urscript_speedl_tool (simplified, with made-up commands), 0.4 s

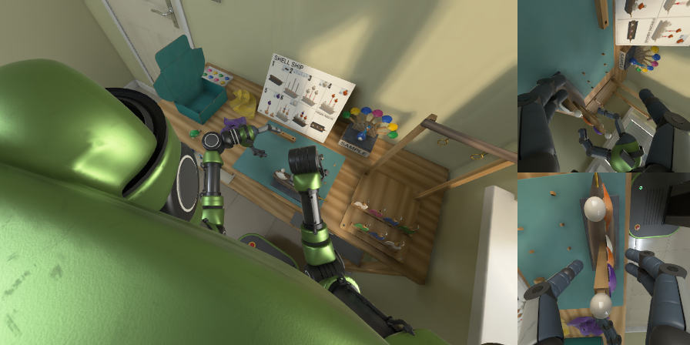R 162 669 316, 0 100 0, -54 0 -84, 60, tips 0 -39 146, 12 38 147, -12 39 147. L 48 644 457, 81 57 14, 49 -78 38, 104, tips 0 61 146, 12 -60 147, -12 -60 146. Base. Camera 1605, 0 90 44, 100 0 0

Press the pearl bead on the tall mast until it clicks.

right: speedl(in_tool([0.043, 0.003, -0.007, 0.23, -0.07, 0.00]), a=5)
right: rq_move(134)
right: set_thumb([0.000, 0.000, 0.000])
right: set_index([0.000, 0.000, 0.000])
right: set_middle([0.000, 0.000, 0.000])
left: speedl(in_tool([0.001, 0.000, 0.000, 0.00, 0.00, 0.00]), a=5)
left: rq_move(43)
left: set_thumb([0.000, 0.000, 0.000])
left: set_index([0.000, 0.000, 0.000])
left: set_middle([0.000, 0.000, 0.000])
set_base([0.000, 0.000, 0.000])
